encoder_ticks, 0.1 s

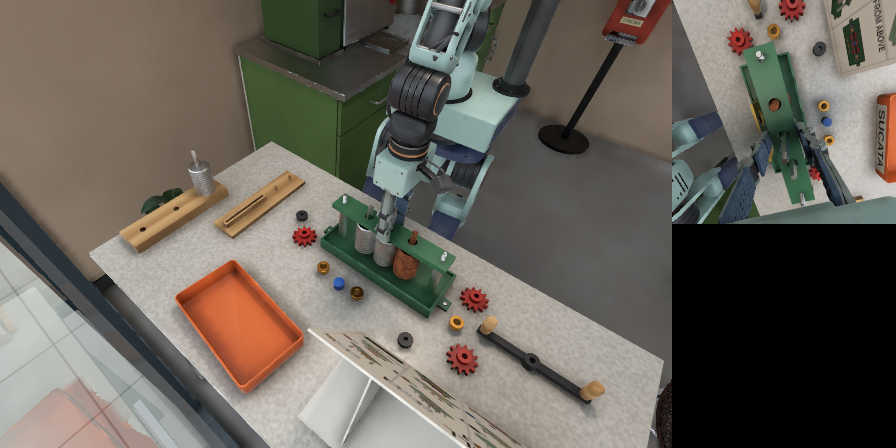R joints -31 25 -19 126 15 31 94, 402 97 142, 0 0 -100, 100 -5 0, 44. Torso joints 437. Base. Camera 857 280 671, -55 -38 -75, -60 80 2
1691,2334,1832,3478,2224,2403,3114,44,437,0,0,2048

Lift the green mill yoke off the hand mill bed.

1682,2315,1822,3479,2214,2417,3123,34,437,0,0,2048
